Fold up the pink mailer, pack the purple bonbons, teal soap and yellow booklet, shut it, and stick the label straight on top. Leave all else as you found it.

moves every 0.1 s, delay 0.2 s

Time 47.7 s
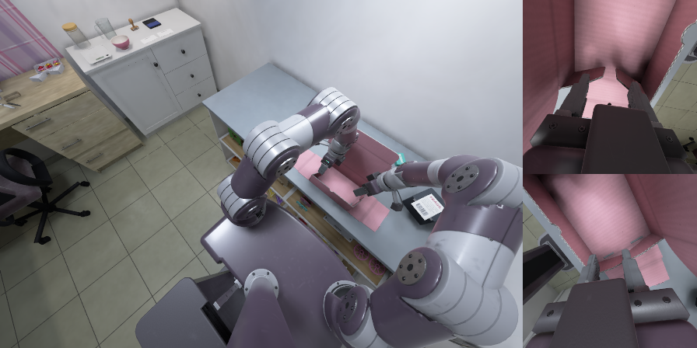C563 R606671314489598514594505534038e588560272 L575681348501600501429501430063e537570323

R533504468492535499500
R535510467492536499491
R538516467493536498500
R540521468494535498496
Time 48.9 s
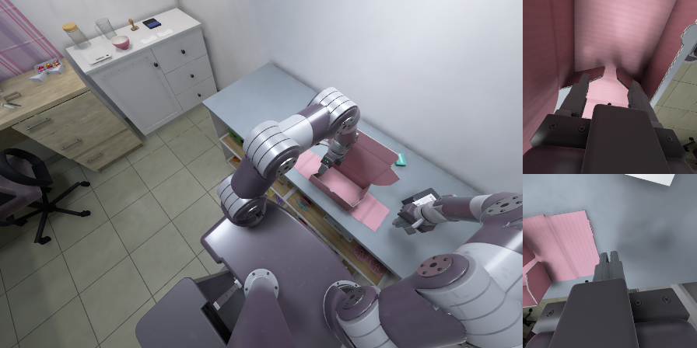C563 R639683285499600500570500429004e608569261 L575681348501600501429501430063e537570323

R499500502
hold
hold
hold
R497511501 L497509499
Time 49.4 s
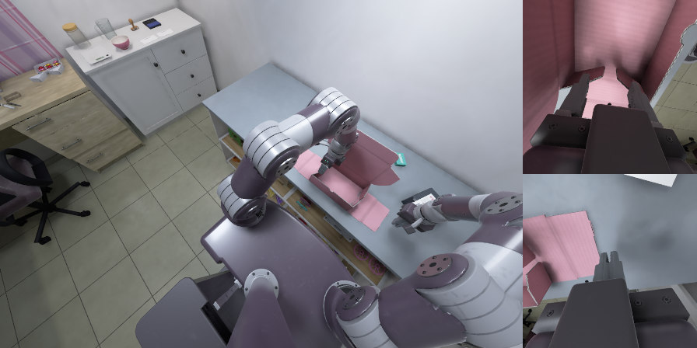C563 R639683285500600500570500429004e607569262 L575681348501600501429501430063e537570323

R496522502 L497510499
R496526503
R497523503
R498518503
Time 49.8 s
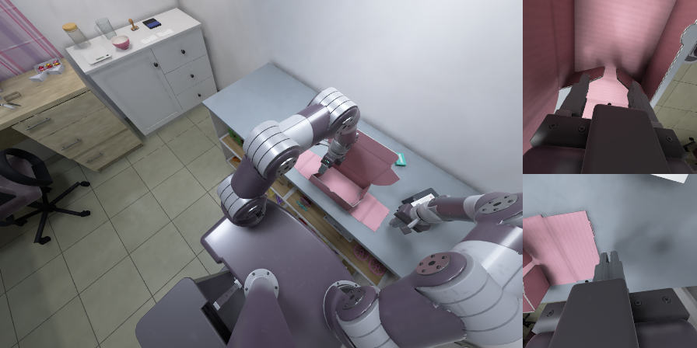C563 R639688285499600500570500429004e609572263 L576681349501600501429501430062e537570323

R498512503
R496506504500499499500
R494502505
R493501506500500500500
